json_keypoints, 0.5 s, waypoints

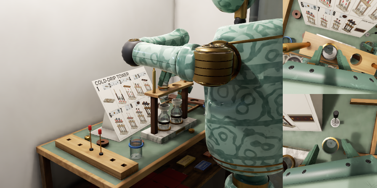R 508 -388 76, 34 9 -94, 26 -97 0, 68. L 435 -112 256, 34 0 -94, 1 -100 0, 43. Base. Camera -215 984 564, 56 -79 -27, -82 -57 -2
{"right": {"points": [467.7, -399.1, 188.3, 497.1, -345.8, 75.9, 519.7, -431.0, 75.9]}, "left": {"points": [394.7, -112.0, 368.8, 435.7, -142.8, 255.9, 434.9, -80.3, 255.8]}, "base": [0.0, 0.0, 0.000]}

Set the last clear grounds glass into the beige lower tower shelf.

{"right": {"points": [468.5, -398.3, 189.2, 496.8, -345.6, 76.2, 519.3, -430.8, 76.4]}, "left": {"points": [394.6, -111.0, 358.1, 434.9, -137.6, 245.2, 434.4, -85.2, 244.8]}, "base": [0.3, 0.2, 0.000]}
